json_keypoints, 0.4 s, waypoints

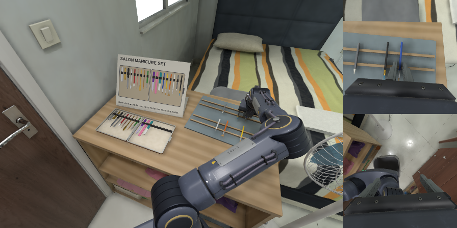R 241 -260 322, 0 0 -100, 0 -100 0, 110. L 633 496 35, 33 28 -90, 65 -76 0, 15. Base. Head 67 44. Camera 4 76 660, 28 66 -70, 92 -39 0
{"right": {"points": [241.3, -259.8, 441.8, 241.1, -194.8, 321.8, 241.1, -324.8, 321.8]}, "left": {"points": [592.8, 462.2, 143.3, 644.0, 482.6, 35.3, 621.2, 509.5, 35.3]}, "base": [0.0, 0.0, 0.000], "head": [1.174, 0.773]}

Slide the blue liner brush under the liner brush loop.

{"left": {"points": [592.8, 462.2, 141.1, 639.4, 488.4, 33.1, 626.3, 503.9, 33.1]}}
